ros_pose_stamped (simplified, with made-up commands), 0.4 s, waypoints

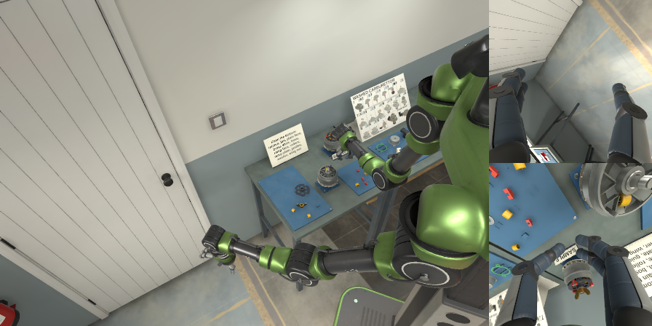R 383 -601 965, 21 -16 -96, 91 40 13, 15, tips 0 -17 146, 12 16 147, -12 15 146. L 727 220 1019, 48 0 -88, -88 0 -48, 126, tips 0 75 145, 12 -74 147, -12 -74 147. Base. Camera 211 614 2184, 40 -58 -71, -89 -43 -15
right_pose: {position: {x: 0.3826, y: -0.6011, z: 0.9651}, orientation: {x: 0.549, y: 0.825, z: -0.009, w: 0.133}}
right_gripper: {position: 0.0153}
right_thumb: {thumb_x: 0.0000, thumb_y: -0.0169, thumb_z: 0.1456}
right_index: {index_x: 0.0115, index_y: 0.0159, index_z: 0.1471}
right_middle: {middle_x: -0.0115, middle_y: 0.0152, middle_z: 0.1464}
left_pose: {position: {x: 0.7267, y: 0.2201, z: 1.0186}, orientation: {x: -0.685, y: 0.685, z: -0.174, w: 0.175}}
left_gripper: {position: 0.1261}
left_thumb: {thumb_x: 0.0000, thumb_y: 0.0752, thumb_z: 0.1454}
left_index: {index_x: 0.0115, index_y: -0.0741, index_z: 0.1465}
left_middle: {middle_x: -0.0115, middle_y: -0.0741, middle_z: 0.1465}
base: {forward: 0.0000, left: 0.0000, turn_left: 0.000}

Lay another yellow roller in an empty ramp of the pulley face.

right_pose: {position: {x: 0.3135, y: -0.6773, z: 0.9299}, orientation: {x: 0.334, y: 0.941, z: 0.010, w: 0.056}}
right_thumb: {thumb_x: 0.0000, thumb_y: -0.0170, thumb_z: 0.1456}
right_index: {index_x: 0.0115, index_y: 0.0152, index_z: 0.1469}
right_middle: {middle_x: -0.0115, middle_y: 0.0147, middle_z: 0.1465}
left_pose: {position: {x: 0.7269, y: 0.2200, z: 1.0185}, orientation: {x: -0.685, y: 0.685, z: -0.174, w: 0.175}}
